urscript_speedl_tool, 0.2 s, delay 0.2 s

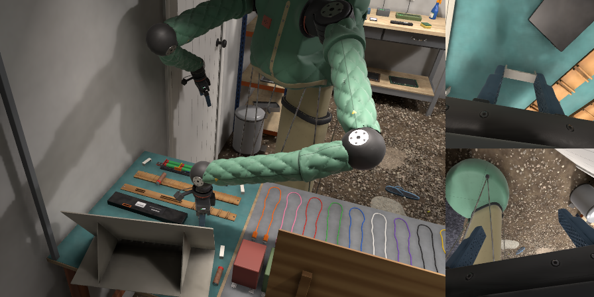R -41 918 1802, 24 96 15, -37 -6 93, 110. L -22 974 958, -1 100 0, -12 0 99, 45. Base. Camera 1004, 3 57 82, 100 -6 0

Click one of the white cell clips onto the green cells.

speedl(in_tool([0.000, 0.000, 0.000, 0.00, 0.00, 0.00]), a=5) # right
rq_move(0) # right
speedl(in_tool([-0.075, 0.205, -0.051, 0.00, 0.00, 0.37]), a=5) # left
rq_move(173) # left
set_base([0.000, 0.000, 0.00])
